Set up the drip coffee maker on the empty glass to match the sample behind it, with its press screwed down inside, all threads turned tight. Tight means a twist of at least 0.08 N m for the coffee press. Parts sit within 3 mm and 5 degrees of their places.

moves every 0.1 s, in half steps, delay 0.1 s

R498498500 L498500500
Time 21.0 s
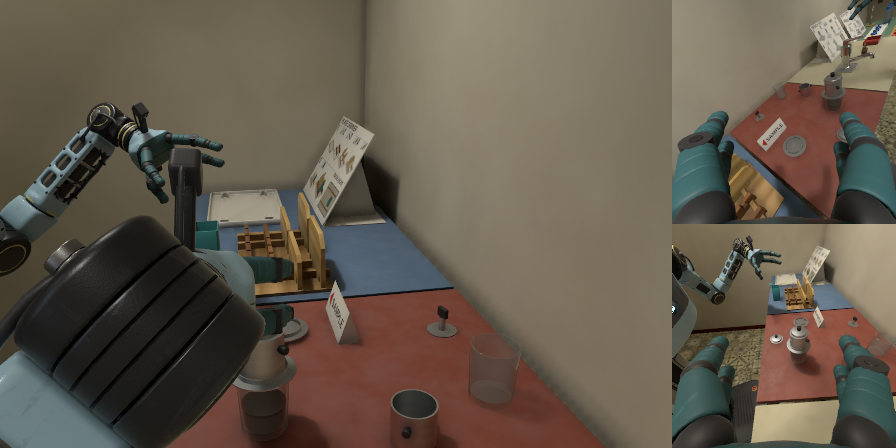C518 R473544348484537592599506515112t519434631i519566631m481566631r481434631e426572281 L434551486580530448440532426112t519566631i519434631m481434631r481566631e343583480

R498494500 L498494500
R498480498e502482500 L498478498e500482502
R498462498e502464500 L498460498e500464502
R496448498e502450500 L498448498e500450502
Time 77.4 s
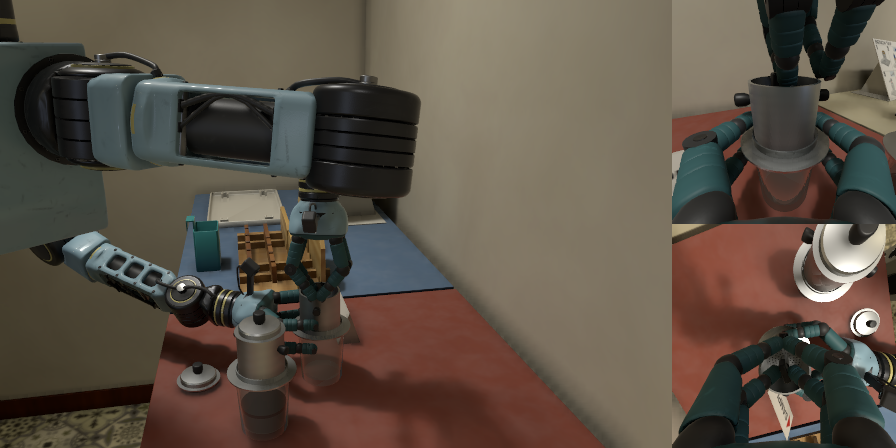C518 R493583431498599483401500515003t518489630i519509630m481513631r481488630e505517366 L492600436596504473473500404055t519536631i519464631m481461631r481541631e372579482

R504484500500450500500t500492501m500507500
R510482501500402500500m500504501r500496501
R515482504500368500500m500501500r500499500
R515486508500358500500t500501500e499494494
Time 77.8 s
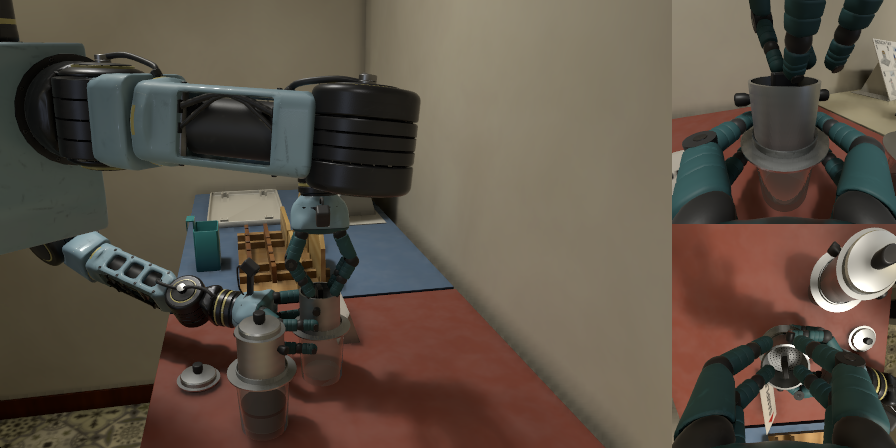C518 R495580432505599484405500469021t518481631i519518631m481519631r481482631e505516366 L492600436596504473473500404055t519536631i519464631m481461631r481541631e372579482

R511492511500356498500e497492490
R510496513500354498500e492494485
R506498517500354498500e492498479
R502498518500354498500e489500475
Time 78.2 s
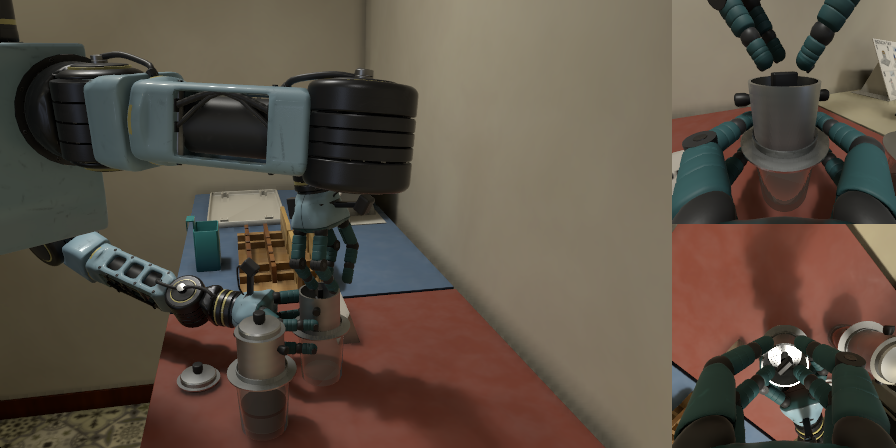C518 R498579434516599494465500406020t518482631i519518631m481518631r481482631e504515364 L492600436596504473473500404055t519536631i519464631m481461631r481541631e372579482

R498498518500354500500
R494498519500354500500
R490498517500356500500
R486500516502356500500i500499500
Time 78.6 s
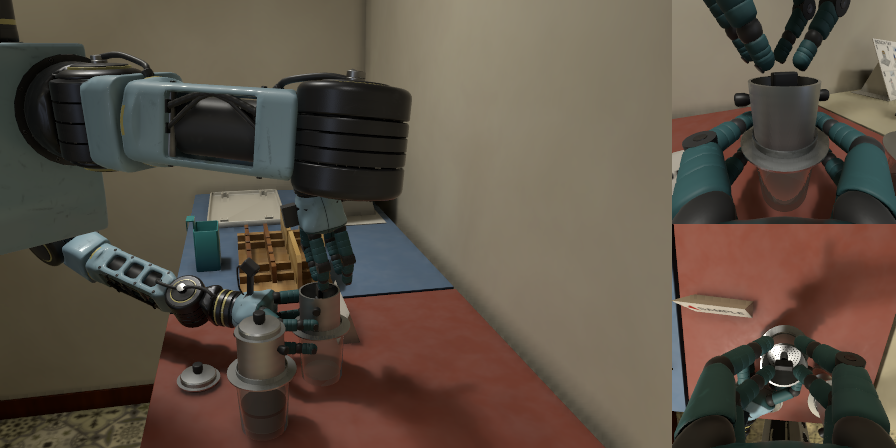C518 R497579438515599508551500414020t518482631i519518631m481518631r481482631e502516359 L492600436596504473473500404055t519536631i519464631m481461631r481541631e372579482

R483506512502354500500t500504499i500492498m500493498r500507498
R481514510502360500500t500504500i500495500m500495500r500504500
R485518506502392500500t500504500i500495500r500504500
R488518503500430500500t500503501i500496501m500497501r500503501
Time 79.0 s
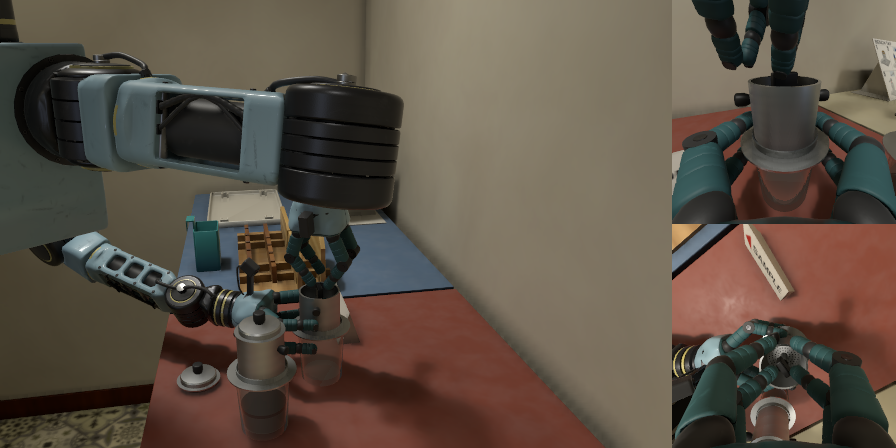C518 R494581440504599517598500479011t518486631i519513631m481514631r481486630e500516356 L492600436596504473473500404055t519536631i519464631m481461631r481541631e372579482

Rt500504500i500496500m500496500r500504500
R496504498500498500500t500504500i500495500m500495500r500504500
R504500498500550500500t500505500i500495500m500495500r500500501
R511500495500598500500t500504500i500495500m500501500r500499500
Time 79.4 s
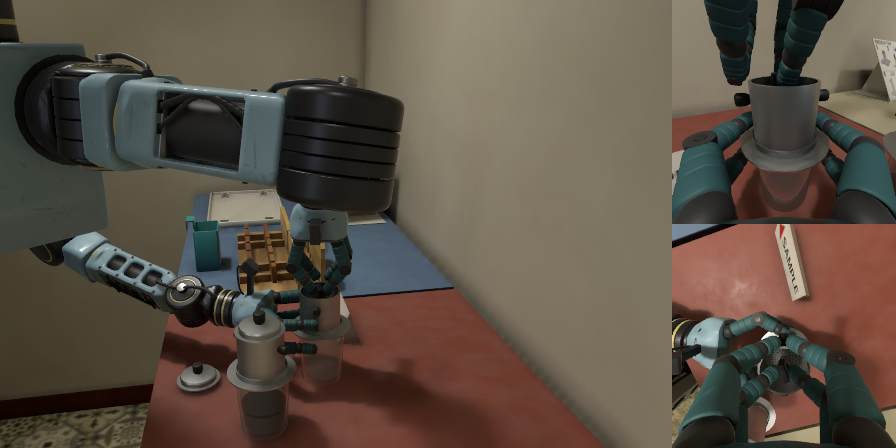C518 R494583440503599517599500484002t518490631i519508631m481511631r481488631e500516356 L492600436596504473473500404055t519536631i519464631m481461631r481541631e372579482

R513500492500632500500t500505500i500496500m500501500
R513500488500642498500t500502499i500496498m500494498r500507498e512498519
R508498485500646498500t500510495i500484492m500481492r500520492e513494525 Le502500500
R506498483500646498500t500512493i500481488m500477489r500523489
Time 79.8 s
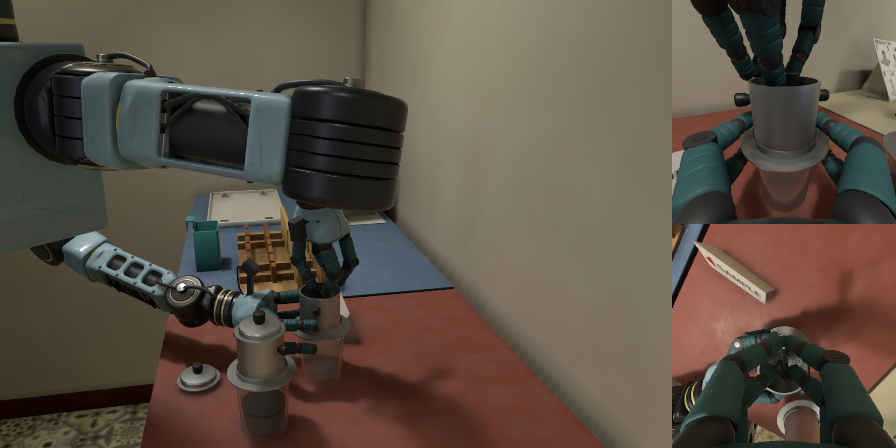C518 R497583438514599509555500416000t518493631i519506631m481510631r481488631e502516359 L492600436596504473473500404055t519536631i519464631m481461631r481541631e372578482

R502498482500646498500t500505497i500491495m500488495r500512495
R500498480500646498500t500501500i500497499m500495498r500505498
R494498481500646500500t500499500i500498499
R490498483500646500500
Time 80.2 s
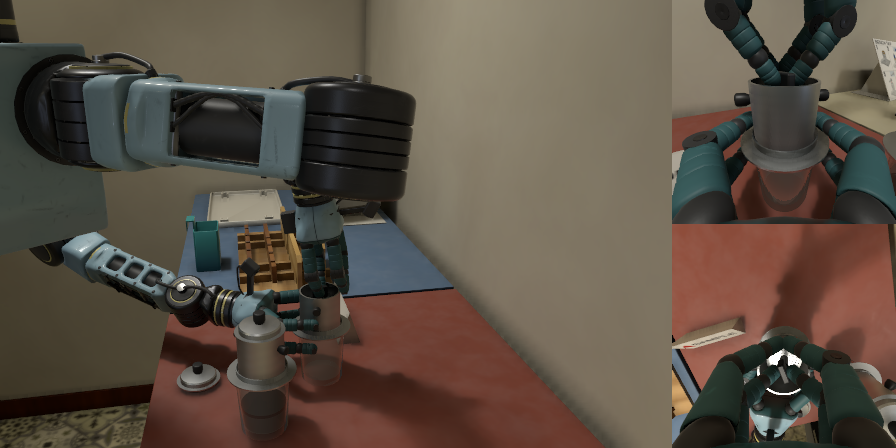C518 R498583434516599495469500405000t518493631i519506631m481510631r481489631e504517363 L492600436596504473473500404055t519536631i519464631m481461631r481541631e372579482

R486498485500646500500
R483498488498646500500e508498519
R479498492498646500500t500502499e508494513
R479498494498638500500
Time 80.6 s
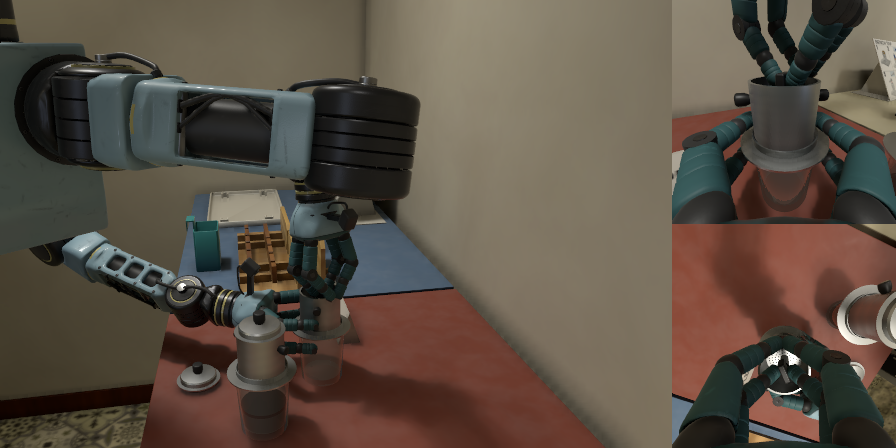C518 R495583432508599485411500454000t518492630i519505630m481511631r481489631e505517366 L492600436596504473473500404055t519536631i519464631m481461631r481541631e372579482

R486498498500596500500
R492498499500550500500
hold
hold
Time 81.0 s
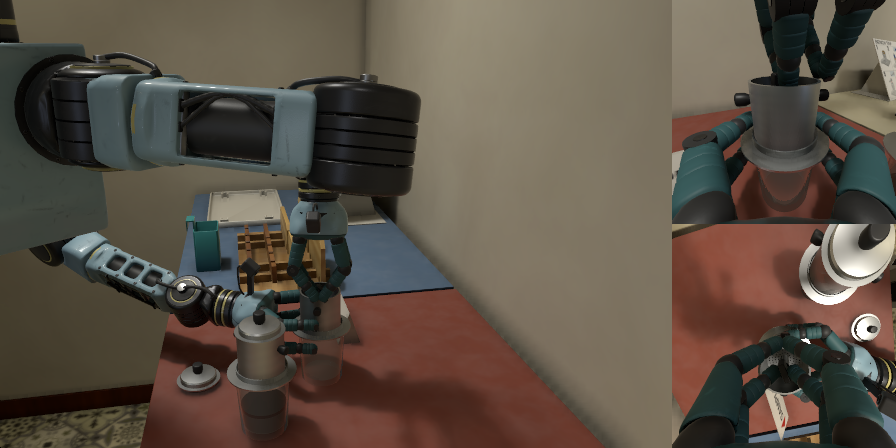C518 R493583431499598483400500507000t518492630i519506630m481511632r481489631e505516366 L492600436596504473473500404055t519536631i519464631m481461631r481541631e372579482

hold
R496498500500510500500r500505498
R494498501500520500500t500499500i500501499m500497498r500502498
R494494501500518500500t500494500i500507500m500503499r500497499 Li501530492m501531492r501470494
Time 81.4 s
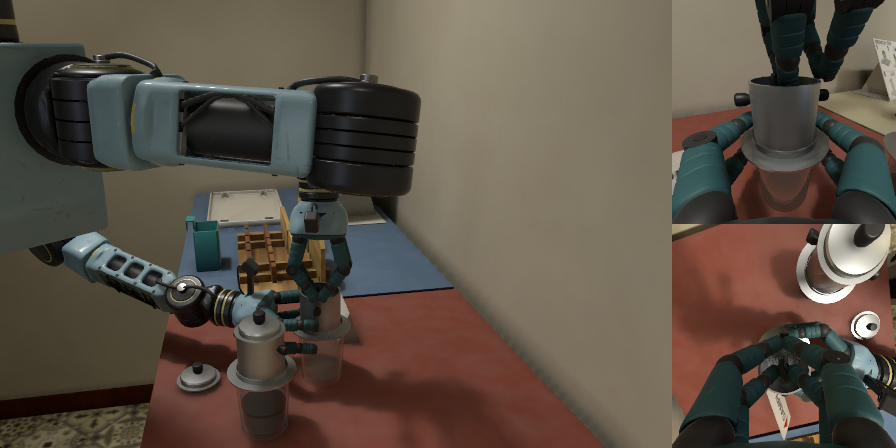C518 R493583431498598483401500512000t518492630i519506630m481511632r481489631e505517366 L492600436596504473473500404055t519536631i519464631m481461631r481541631e372579482

R496490500500500500500t500490501i500512501m500506500r500494500
R504484500500452500500m500506500r500493501
R510482501500402500500m500505500r500495501
R515484504500370500500
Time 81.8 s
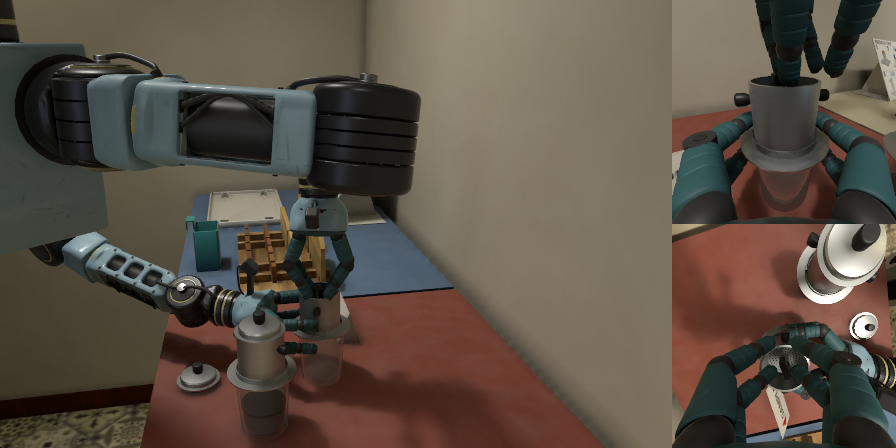C518 R494581431500598483400500499016t518483631i519516631m481516631r481484631e505516366 L492600436596504473473500404055t519536631i519464631m481461631r481541631e372579482

R515486506500358500500m500501500
R513492511500356500500
R510494513500354498500
R506498517500354498500
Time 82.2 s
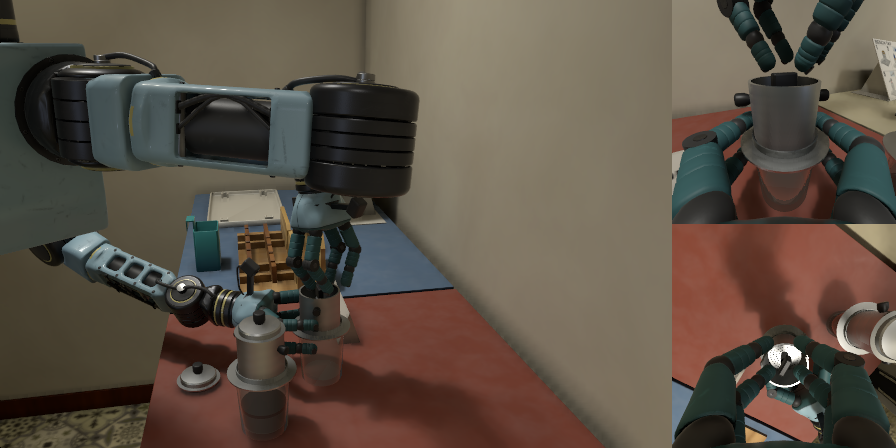C518 R497579433514599490444500417019t518482631i519518631m481518631r481482631e504516364 L492600436596504473473500404055t519536631i519464631m481461631r481541631e372579482

R502498518500354498500e491496475
R498498518500354500500e487494471
R494498519502354500500e484494470
R490498517502354500500
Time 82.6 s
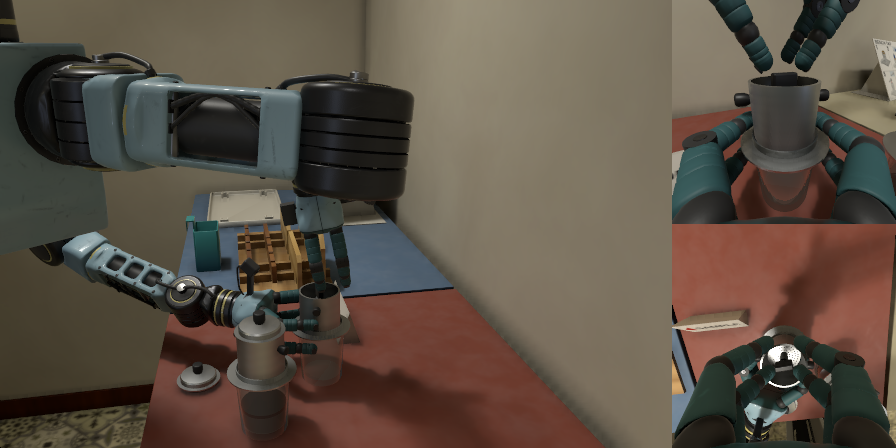C518 R498579437516599505530500405019t518482631i519518631m481518631r481482631e502516360 L492600436596504473473500404055t519536631i519464631m481461631r481541631e372579482

R486500516502354500500t500501500i500498500m500498500r500502500
R481508512500356500500t500504499i500493498m500493498r500507498
R481514510500362500500t500505500i500495500m500495500r500505500
R485518506502392500500t500505500i500495500m500495500r500505500
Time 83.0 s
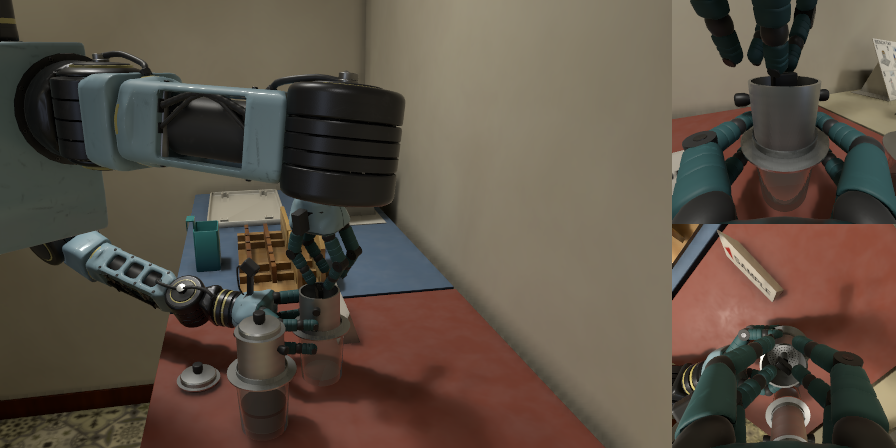C518 R495580440506599516593500463012t518485631i519514631m481514630r481486630e500516356 L492600436596504473473500404055t519536631i519464631m481461631r481541631e372578482

R490516503502430500500t500504501i500496501m500496501r500503501
R494510501t500505500i500495500m500496500r500499500
R496504498500498500500t500505500i500495500m500495500
R504500498500550500500t500506500i500494500m500494500
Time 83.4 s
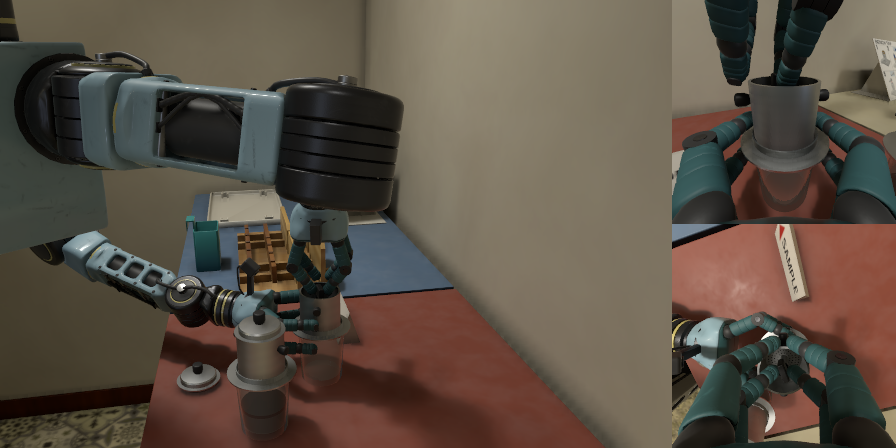C518 R494583440501598517600500491002t518491631i519509631m481510631r481486631e500516356 L492600436596504473473500404055t519536631i519464631m481461631r481541631e372578482

R509500495500598500500t500505500i500495500m500500499 Li501530492m501531492r501470494
R513500492500632500500t500506497i500490495m500489495r500513496 Li501530492m501531492r501470494
R511500489500642500500t500508495i500487492m500485492r500517493 Li501530492m501531492r501470494
R508498485500646498500t500501498i500497497m500495498r500506498e515500526 Li501530492m501531492r501470494
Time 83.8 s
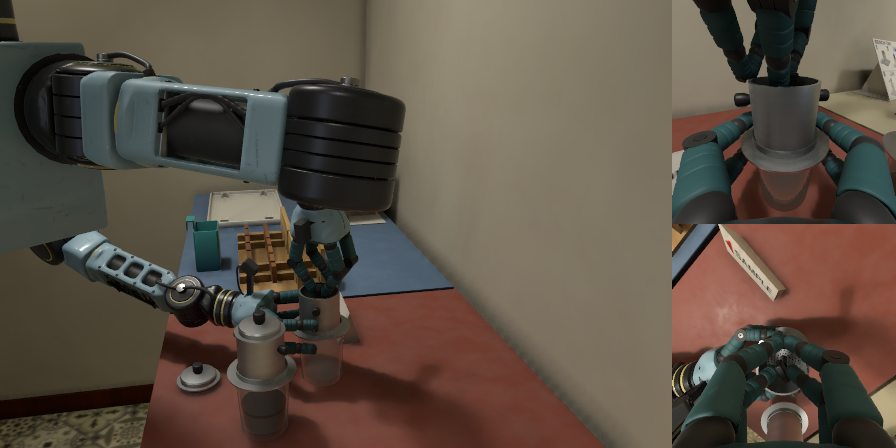C518 R497583439511599512572500430000t518494631i519506631m481509631r481488631e501517357 L492600436596504473473500404055t519536631i519464631m481461631r481541631e372578482

R506498483500646498500e517496528 Li501530492m501531492r501470494
R502498482500646498500t500500499i500498499 Li501530492m501531492r501470493
R498498480500646500500 Li501530492m501531492r501470493
R494498481500646500500t500501500 Li501530492m501531492r501470494
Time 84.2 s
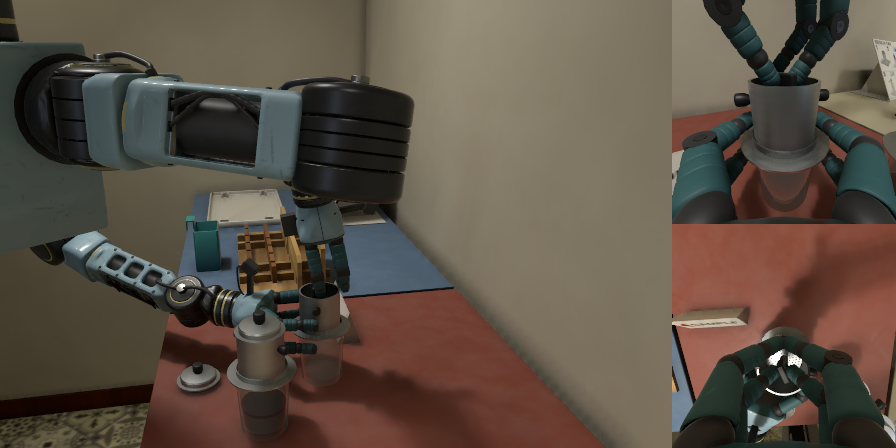C518 R498583435517599499491501400000t518493630i519506630m481510631r481487631e503516362 L492600436596504473473500404055t519536631i519464631m481461631r481541631e372579482

R490498483500646500500 Li501530492m501531492r501470494
R486500485498646500500 Li501530492m501531492r501470494
R483498488498646500500e508500521 Li501530492m501531492r501470494
R481498492498646500500e506498515 Li501530492m501531492r501470494
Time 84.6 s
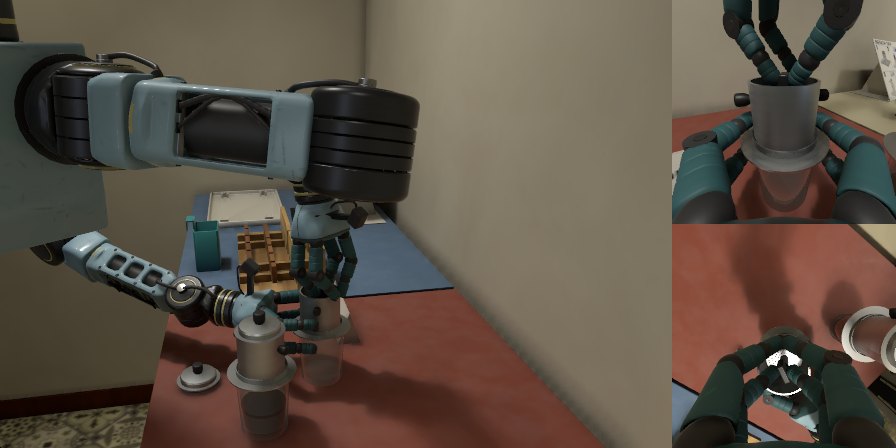C518 R496583432510599486417500445000t518493631i519506630m481510631r481488631e505517366 L492600436596504473473500404055t519536631i519464631m481461631r481541631e372579482

R479498494500640500500e503494506 Li501530492m501531492r501470494
R484498498500608500500t500499499i500501499m500498498r500502499e500498500 Li501530492m501531492r501470494
R488498499500570500500t500493500i500507500m500503499r500498500 Li501530492m501531492r501470494
R494494501t500490501i500511501m500507500r500495501 Li501530492m501531492r501470494
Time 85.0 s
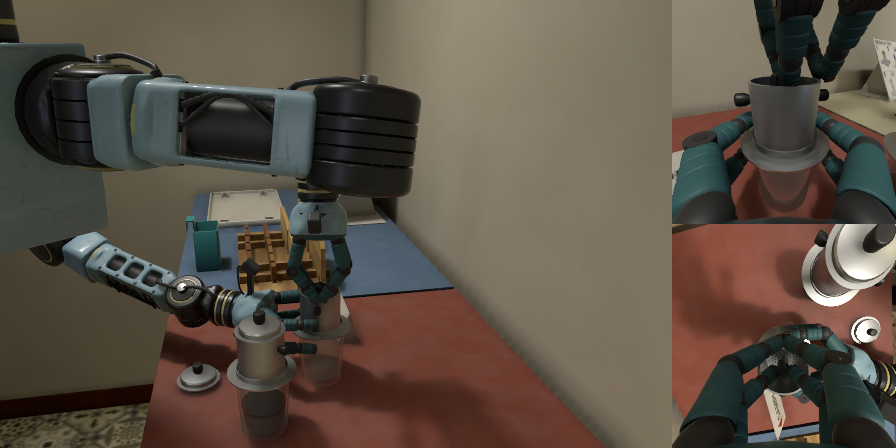C518 R493583431499599483401500511001t518491630i519508630m481512631r481488631e505517366 L492600436596504473473500404055t519536631i519464631m481461631r481541631e372579482

R498490500500502500500t500491501i500510501m500507500r500494500 Li501530492m501531492r501470494
R504484502500450500500m500506500r500495500 Li501530492m501531492r501470494
R510482501500402500500m500503500 Li501530492m501531492r501470494
R513484505500370500500m500501500r500499500 Li501530492m501531492r501470494
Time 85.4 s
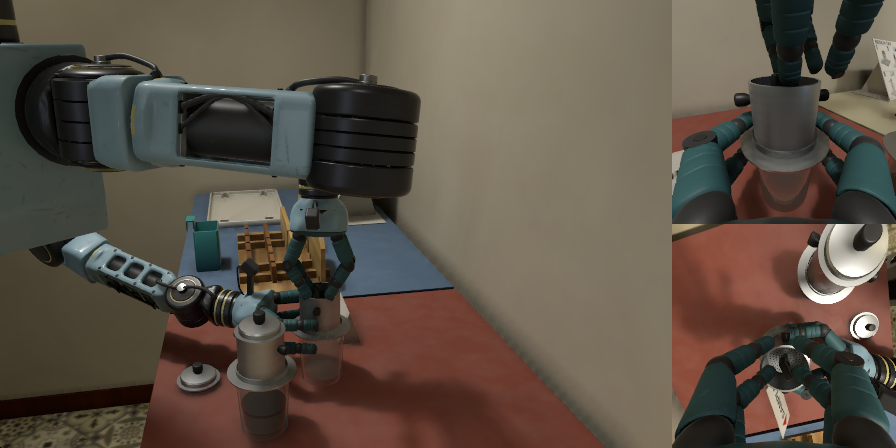C518 R494581431502599483401500489019t518482631i519517631m481519631r481482631e505516366 L492600436596504473473500404055t519536631i519464631m481461631r481541631e371579482

R513486507500358500500 Li501530492m501531492r501470494
R511492511500356498500 Li501530492m501531492r501470494
R512494515500354498500 Li501530492m501531492r501470494
R508498517500354498500e492496483 Li501530492m501531492r502470494
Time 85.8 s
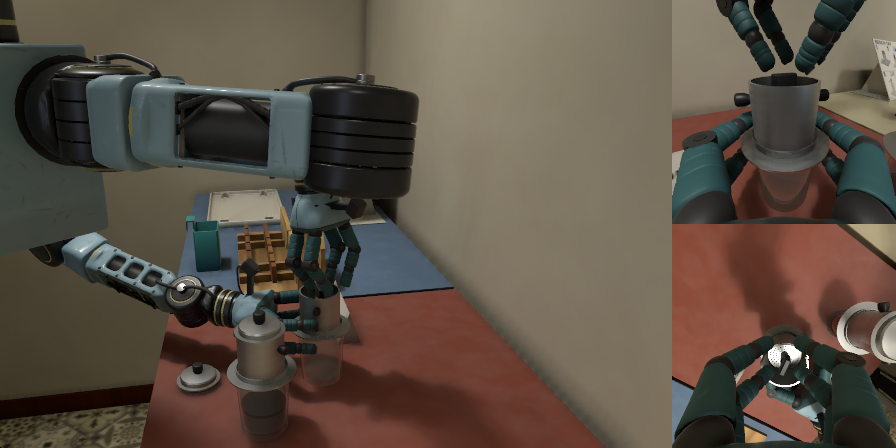C518 R497579433514599491445500417019t518482631i519518631m481519631r481482631e504516364 L492600436596504473473500404055t519536631i519464631m481461631r481541631e372579482

R502498518500354498500e489492477 Li501530492m501531492r502470494
R496498519500354500500 Li501530492m501531492r502470494
R492498519500354500500 Li502530492m502531492r502470494
R490498517500356500500 Li502530492m502531492r502470494
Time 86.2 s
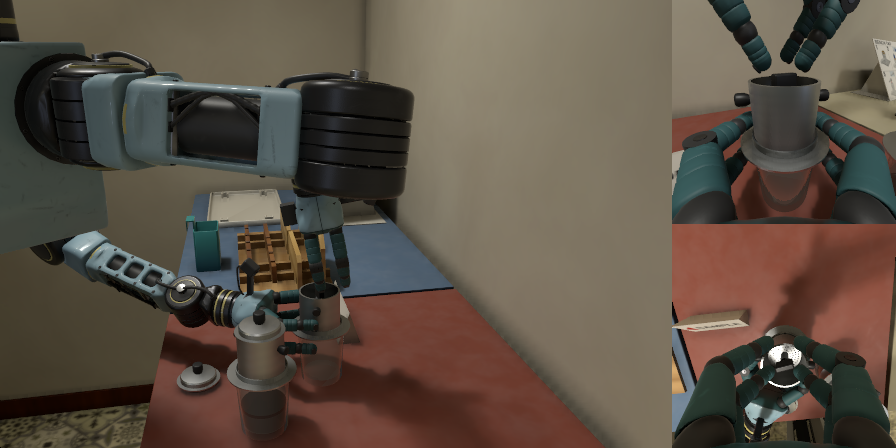C518 R497579437516599505530500405019t518482631i519518631m481519631r481482631e502516360 L492600436596504473473500404055t519536631i519464631m481461631r481541631e372578482

R488500516502356498500m500499500 Li502530492m502531492r502470494
R483506512502354500500t500505498i500493498m500493498r500507498 Li502530492m502531492r502470494
R481516508502360500500t500505500i500496500m500495500r500504500 Li502530492m502531492r502470494
R485518506500392500500i500496500m500496500r500504500 Li502530492m502531492r502470494
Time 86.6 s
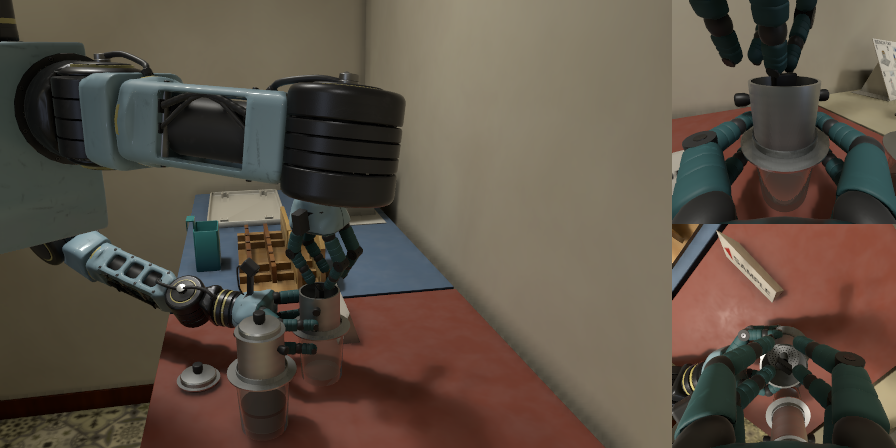C518 R495580440508599515589500453015t518484630i519515630m481516630r481484630e501516357 L492600436596504473473500404055t519536631i519464631m481461631r481541631e372578482

R488518503500430500500t500503501i500497501m500497501r500502501 Li502530492m502531492r502470494
Rt500504501i500497501m500496501r500498501 Li502530492m502531492r502470494
R496504498502498500500t500505500i500496500m500496500 Li502530492m502531492r502470494
R504500498500550500500t500505500i500495500m500495500r500498500 Li502530492m502531492r502470494
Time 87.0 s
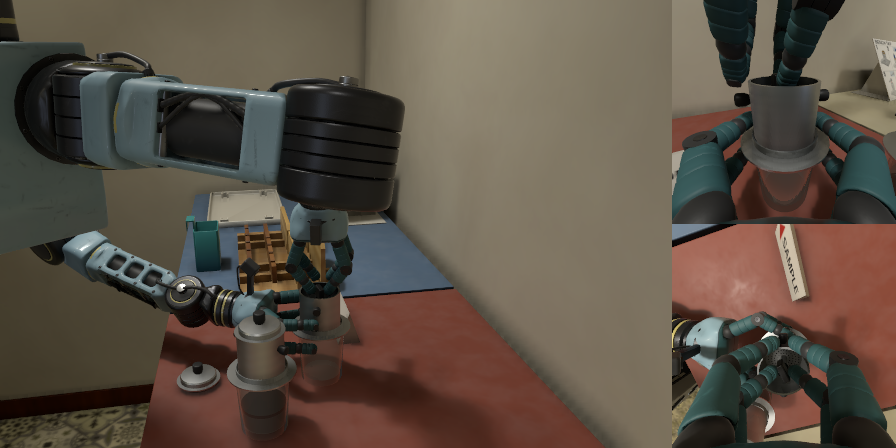C518 R494583440501598517600500492005t518490631i519511631m481511631r481485631e500516356 L492600436596504473473500404055t519536631i519464631m481461631r481541631e372578482

R509498495500598500500t500506500i500495500m500494500 Li502530492m502531492r502470494
R513498492500632500500i500495500m500499500 Li502530492m502531492r502470494
R513498488500644498500t500502499i500498499m500496498r500503499 Li502530492m502531492r502470494
R508500485500646498500t500508495i500487493m500486492r500515494e515498526 Li502530492m502531492r502470494
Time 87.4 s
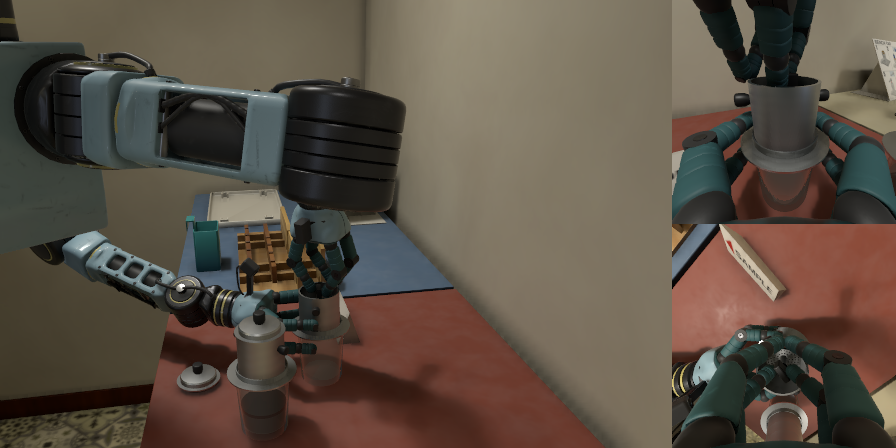C518 R497583439511599512572500431000t518494632i519508632m481510632r481483631e501517358 L492600436596504473473500404055t519536631i519464631m481461631r481541631e372578482

R506500483500646498500t500503498i500495497m500493497r500507498e515496528 Li502530492m502531492r502470494e500502498
R502498482500646500500t500502499i500497498r500505499 Li502530492m502531492r502470494
R498498480500648500500 Li502530492m502531492r502470494
R494498481500648500500 Li502530492m502531492r502470494
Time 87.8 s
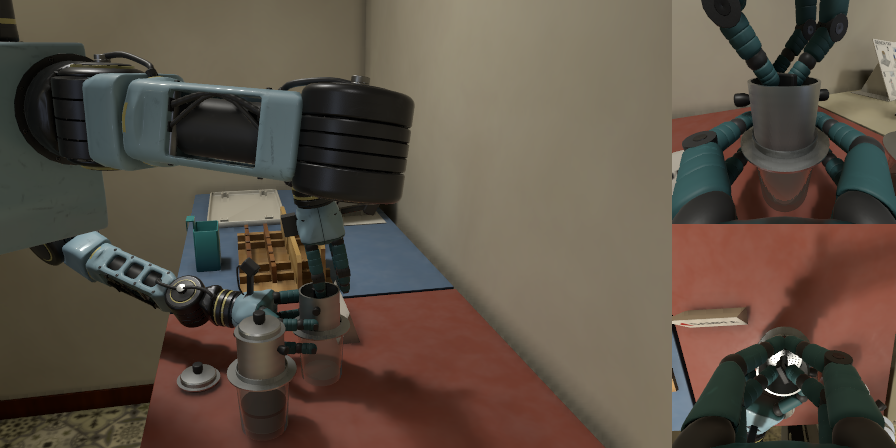C518 R498583435516599499491500400000t518495631i519508630m481509631r481486631e503517362 L492600436596504473473500404055t519536631i519464631m481461631r481541631e372579482

R490498483500646498500t500501499 Li502530492m502531492r502470494
R486498485498646498500m500494498 Li502530492m502531492r502470494
R483498488498646500500e508498519 Li502530492m502531492r502470494
R481500492498648500500 Li502530492m502531492r502470494
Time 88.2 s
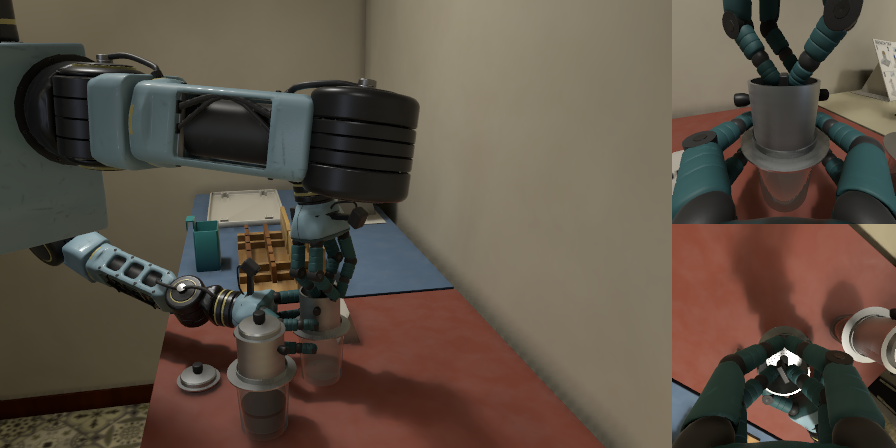C518 R496583432510599486417500444000t518494630i519507630m481510631r481487631e505517366 L492600436596504473473500404055t519536631i519464631m481461631r481541631e372579482

R479498494500640500500t500502500 Li502530492m502531492r502470494
R486498498500598500500t500502499 Li502530492m502531492r502470494
R492498499500550500500 Li502530492m502531492r502470494
Li502530492m502531492r502470494
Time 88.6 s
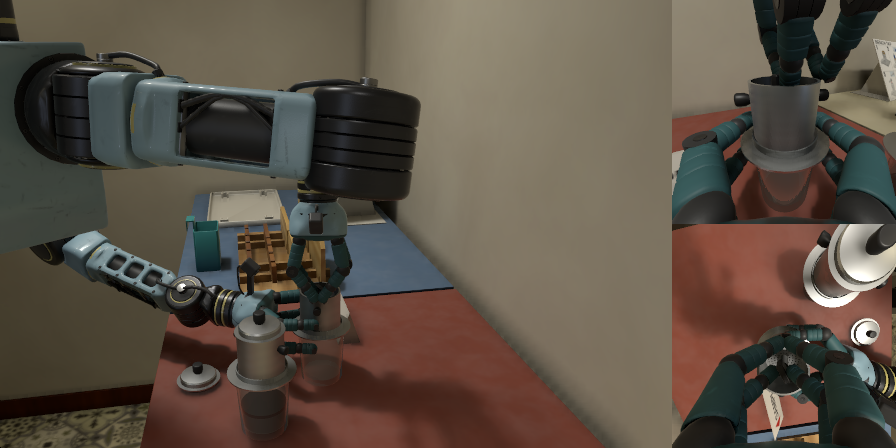C518 R493583431499599483400500505000t518494630i519507630m481510632r481487631e505517366 L492600436596504473473500404055t519536631i519464631m481461631r481541631e372578482

Li502530492m502531492r502470494
Li502530492m502531492r502470494
R498498500500502500500 Li502530492m502531492r502470494
R496498500500512500500t500499500i500500499m500497498r500501499 Li502530492m502531492r502470494
R496498500500522500500t500493501i500506501m500503499r500498500 Li502530492m502531492r502470494
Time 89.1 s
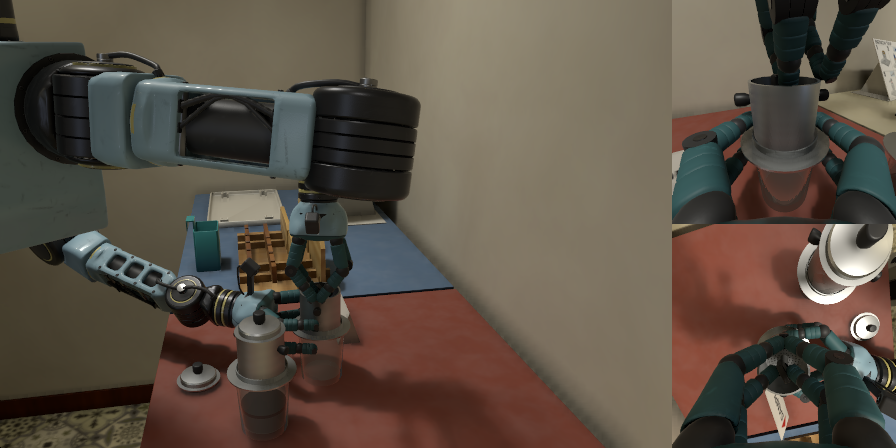C518 R493583431499599483400500507000t518494630i519507630m481510632r481487631e505517366 L492600436596504473473500404055t519536631i519464631m481461631r481541631e372578482

R496494500t500489501i500510501m500507500r500495501 Li502530492m502531492r502470494
R498490500500500500500t500490501i500510501m500507500 Li502530492m502531492r502470494
R504486502500450498500m500507499 Li502530492m502531492r502470494
R510482501500402498500m500503500r500498500 Li502530492m502531492r502470494
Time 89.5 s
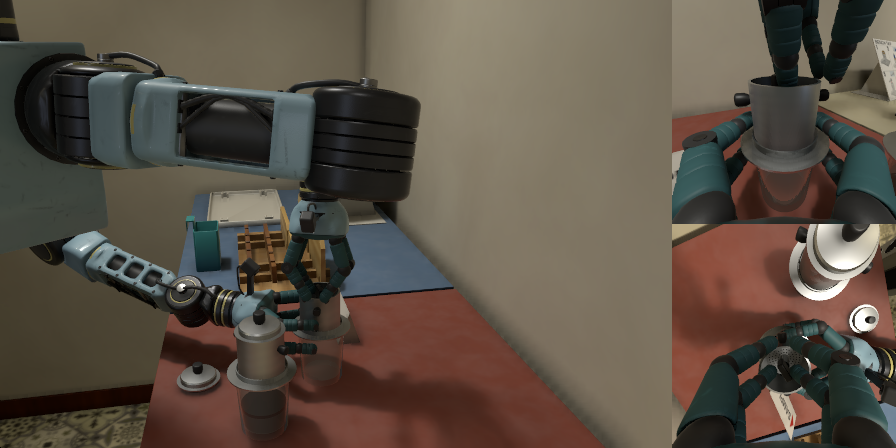C518 R493582431497599483401500515014t518485631i519515631m481515631r481484631e505517366 L492600436596504473473500404055t519536631i519464631m481461631r481541631e372578482

R515482504500368498500 Li502530492m502531492r502470494
R515486506500358500500 Li502530492m502531492r502470494
R511492511498356500500e499494490 Li502530492m502531492r502470494
R510496515500356498500e494492487 Li502530492m502531492r502470494
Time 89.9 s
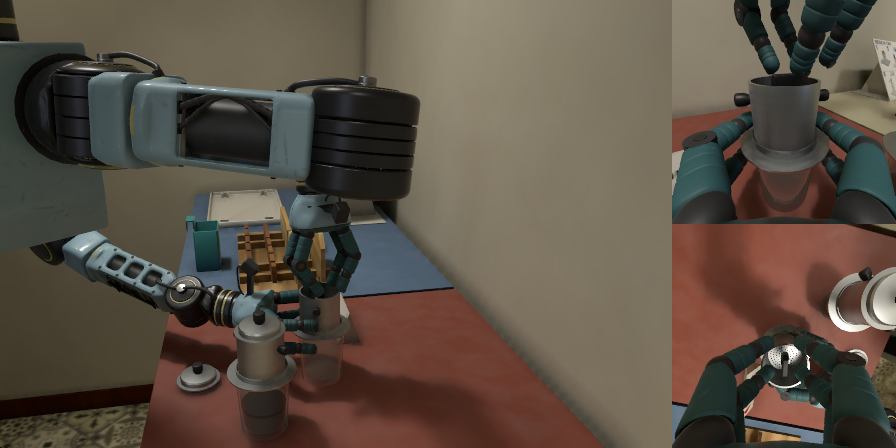C518 R496580432509599486414500449020t518482632i519518631m481519631r481482631e505517365 L492600436596504473473500404055t519536631i519464631m481461631r481541631e372578482

R506496517500354498500 Li502530492m502531492r502470494
R502496518500354498500 Li502530492m502531493r502470494
R498498518500354500500 Li502530492m502531493r502470494
R494500519500354500500 Li502530492m502531492r502470494
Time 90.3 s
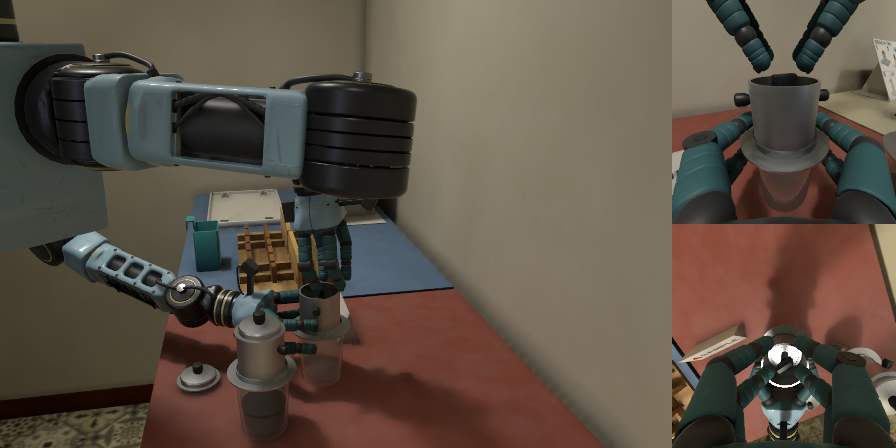C518 R498579435517599497486500401020t518482632i519518631m481518631r481482631e503516363 L492600436596504473473500404055t519536631i519464631m481461631r481541631e372579482

R490500517502354500500 Li502530492m502531492r502470494
R486500516502354500500t500501500m500499500r500501500 Li502530492m502531492r502470494
R483506512502354500500t500505498i500494498m500493498r500506498 Li502530492m502531493r502470494
R481514510502362500500t500506500i500495500m500495500r500505500 Li502530492m502531493r502470494
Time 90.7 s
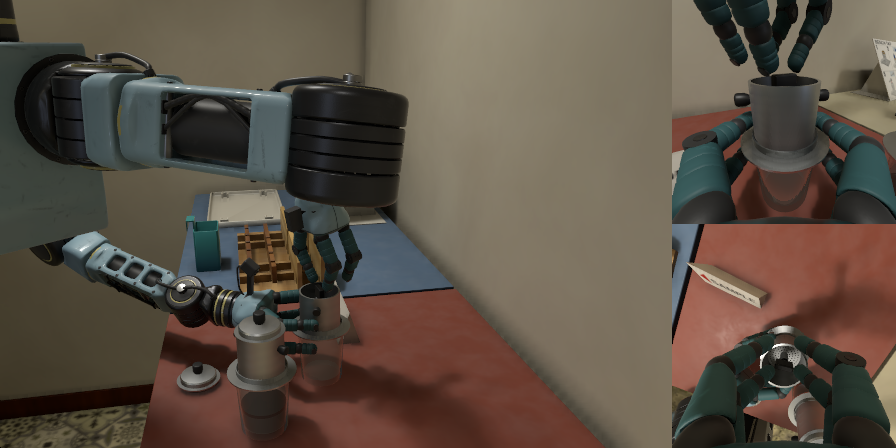C518 R496580439511599513576500435019t518483631i519518631m481518631r481482631e500516357 L492600436596504473473500404055t519536631i519464631m481461631r481541631e372579482

R485518506502394498500m500495500r500505500 Li502530492m502531492r502470494
R488516501502430498500t500504501i500497501m500496501r500503501 Li502530492m502531492r502470494
R494510501t500505500i500496500m500495500r500498500 Li502530492m502531493r502470494
R498504500500498500500t500506500i500495500m500495500r500498500 Li502530492m502531493r502470494
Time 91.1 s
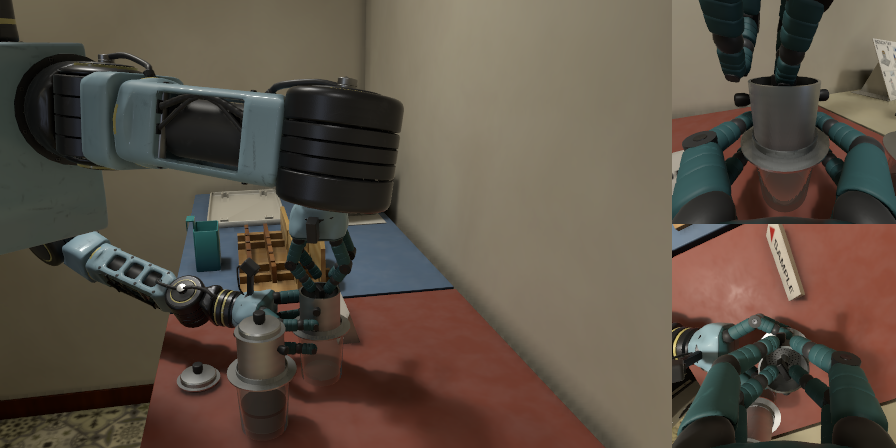C518 R494582440503598517599500488009t518488631i519514631m481513631r481486631e500517356 L492600436596504473473500404055t519536631i519464631m481461631r481541631e372579482

R504500498500550502500t500506500i500495500m500494500 Li502530492m502531493r502470494
R509500495500598502500i500496500m500499500 Li502530492m502531492r502470494
R511500491500632500500i500495501 Li502530492m502531492r502470494
R511500489500644500500t500503499i500497499m500495498r500504499e513496523 Li502530492m502531492r502470494e502500500
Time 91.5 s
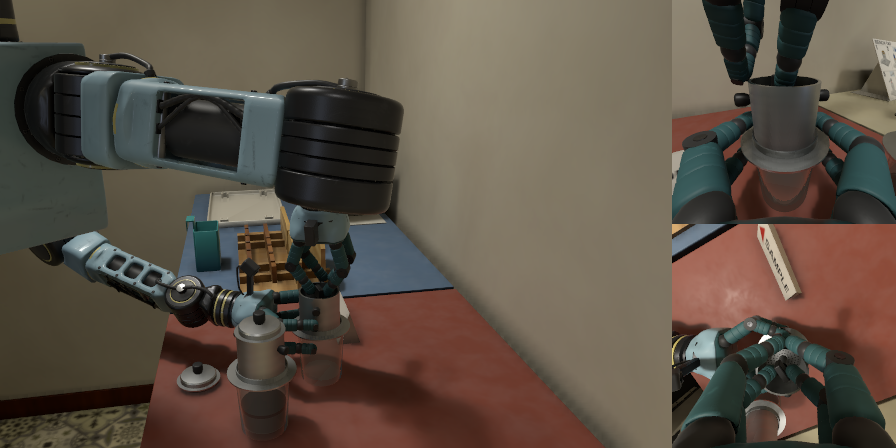C518 R495583440507598516591501458000t518495632i519509631m481510632r481484631e500517356 L492600436596504473473500404055t519536631i519464631m481461631r481541631e372579482

R509500487500646500500t500512494i500484492m500481491r500517493 Li502530492m502531493r502470494
R508498483500646498500t500507496i500492495m500488495r500509496 Li502530492m502531493r502470494
R502498482498646498500t500503498i500496497m500493497r500504498 Li502530492m502531493r502470494
R498498480500648500500i500496498r500503499 Li502530492m502531492r502470494
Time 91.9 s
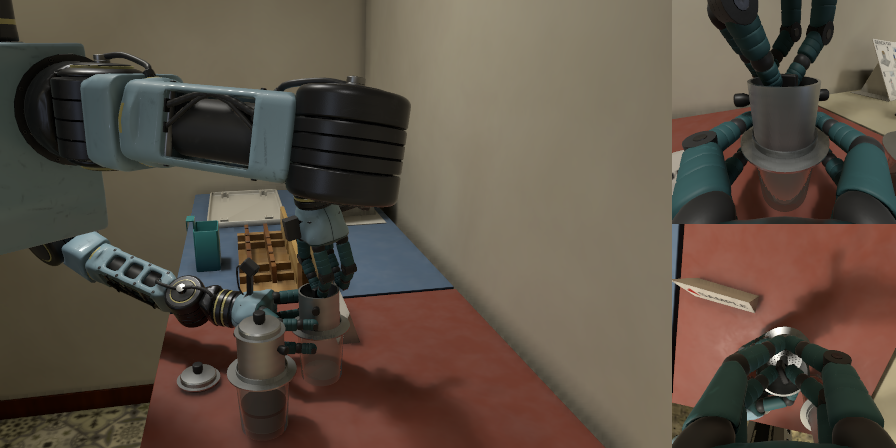C518 R498583437516599505525501403000t518496631i519508631m481508631r481487630e503517361 L492600436596504473473500404055t519536631i519464631m481461631r481541631e372579482

R494498483500646500500i500496498 Li502530492m502531492r502470494
R490498483500646500500i500496498 Li502530492m502531493r502470494
R486498485498646500500 Li502530492m502531493r502470494
R483498488498648500500t500502499e508500519 Li502530492m502531493r502470494
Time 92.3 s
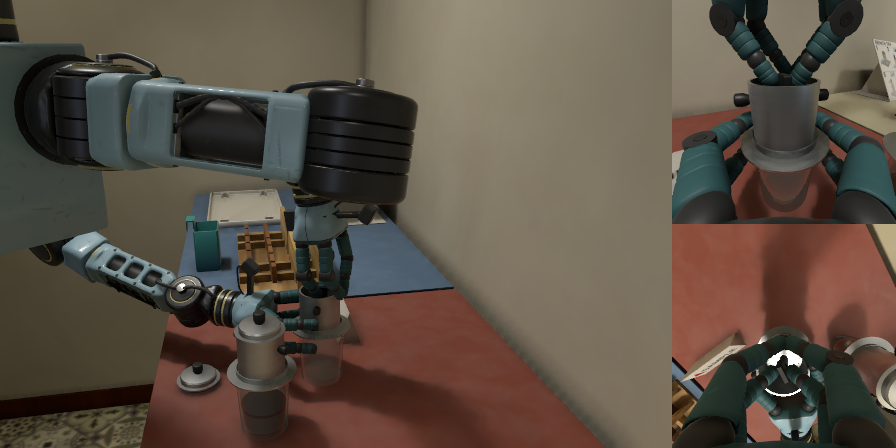C518 R497583433513599491440500420000t518496631i519508631m481509632r481487630e504518365 L492600436596504473473500404055t519536631i519464631m481461631r481541631e372579482

R481498492498648500500i500496498e506498515 Li502530492m502531493r502470494
R479498496498642500500i500497499r500503499e503498510 Li502530492m502531493r502470494
R484498498500608500500t500498499i500500499m500497498r500501499e500498502 Li502530492m502531493r502470494
R488498499500570500500t500491500i500506500m500503499r500498500 Li502530492m502531493r502470494
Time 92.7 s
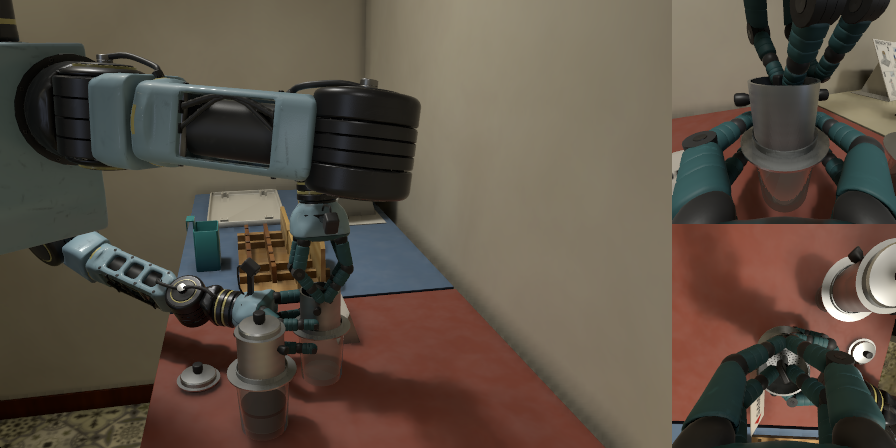C518 R494583431502599483401500485000t518495631i519508630m481509632r481487630e505517366 L492600436596504473473500404055t519536631i519464631m481461631r481541631e372579482

R494494501t500486501i500510501m500508500r500496501 Lt499481497i502530492m502531493r502470494
R498490500500504500500t500488501m500508500r500495501 Li502530492m502531493r502470494
R504484502500452500500m500507500 Li502530492m502531492r502470494
R510482501500402500500t500498500i500503500m500503500r500498500 Li502530492m502531493r502470494
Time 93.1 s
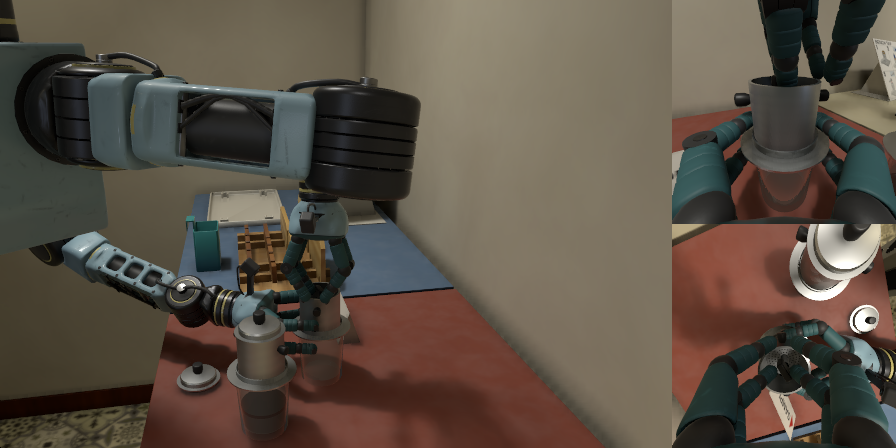C518 R493582431498599483401500512018t518482631i519517631m481517631r481483631e505517366 L492600436596504473473500404055t518536631i519465631m481461631r481541631e372579482

R515482504500370498500i500501500 Li502530492m502531493r502470494
R515486506500358498500t500501500 Li502530492m502531493r502470494
R513490511500356498500 Li502530492m502531493r502470494
R510494513500354498500 Li502530492m502531493r502470494
